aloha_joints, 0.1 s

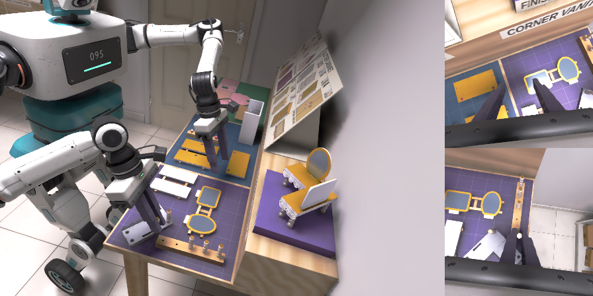R joints 57 50 -53 117 -122 92 45, 503 -216 894, 39 7 -92, 18 -98 0, 11. L joints 104 21 -107 95 -97 71 74, 546 64 914, 35 0 -94, -2 -100 -1, 67. Torso joints 327. Base. Camera 735 -554 1441, -24 77 -59, 91 40 15
[1.823, 0.367, -1.874, 1.653, -1.699, 1.239, 1.298, 0.52, 0.988, 0.866, -0.928, 2.042, -2.132, 1.603, 0.784, 0.09, 0.327, 0.000, 0.000, 0.000]

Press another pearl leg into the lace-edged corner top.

[1.823, 0.367, -1.875, 1.652, -1.699, 1.239, 1.298, 0.52, 0.931, 0.969, -0.899, 2.142, -2.079, 1.560, 0.745, 0.00, 0.327, 0.000, 0.000, 0.000]
